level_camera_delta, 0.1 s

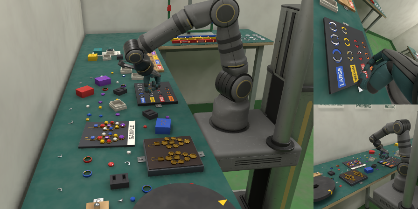R -17 457 1025, -1 100 0, 68 1 74, 4, tips 15 26 91, 16 47 91, 6 38 54. Base. Camera 504, 0 45 90, 100 0 0

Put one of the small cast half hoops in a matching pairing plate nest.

R532502534500543499496t500504498i500497499m500500500
